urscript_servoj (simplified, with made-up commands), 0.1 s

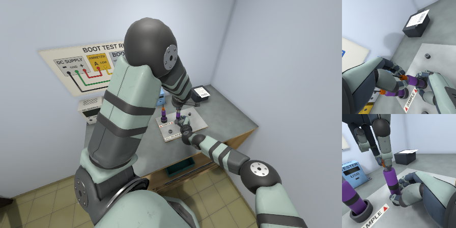R joints 81 -20 62 62 7 37 6, 512 313 44, 11 86 -49, 99 -13 0, 16, tips 12 25 104, 20 52 105, 4 54 105, -8 37 47. L joints 146 0 -4 115 21 -1 35, 513 316 128, 0 0 -100, -72 -69 0, 14, tips 13 -25 104, 20 -51 105, 5 -52 105, -8 -34 55. Torso joints 678. Base. Head 39 47. Camera 116 51 611, 52 43 -74, 63 -78 0
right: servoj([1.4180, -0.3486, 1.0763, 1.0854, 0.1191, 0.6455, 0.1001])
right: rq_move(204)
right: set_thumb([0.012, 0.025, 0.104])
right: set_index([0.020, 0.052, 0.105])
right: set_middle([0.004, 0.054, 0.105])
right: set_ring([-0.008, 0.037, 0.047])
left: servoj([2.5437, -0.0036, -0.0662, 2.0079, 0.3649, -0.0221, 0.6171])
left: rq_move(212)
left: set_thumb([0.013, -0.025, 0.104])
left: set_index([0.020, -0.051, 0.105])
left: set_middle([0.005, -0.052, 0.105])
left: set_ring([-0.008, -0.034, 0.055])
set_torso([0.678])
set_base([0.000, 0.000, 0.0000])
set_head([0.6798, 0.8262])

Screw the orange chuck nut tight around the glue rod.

right: servoj([1.4136, -0.3538, 1.0735, 1.0769, 0.1187, 0.6428, 0.0991])
right: rq_move(251)
right: set_thumb([0.014, 0.053, 0.092])
right: set_index([0.018, 0.037, 0.098])
right: set_middle([0.004, 0.040, 0.099])
left: servoj([2.5719, 0.0659, -0.1120, 2.0422, 0.2417, 0.0732, 0.3704])
left: rq_move(255)
left: set_thumb([0.014, -0.039, 0.100])
left: set_index([0.019, -0.046, 0.103])
left: set_middle([0.005, -0.048, 0.103])
left: set_ring([-0.008, -0.034, 0.052])
set_base([0.000, 0.000, 0.0001])
set_head([0.6779, 0.8269])
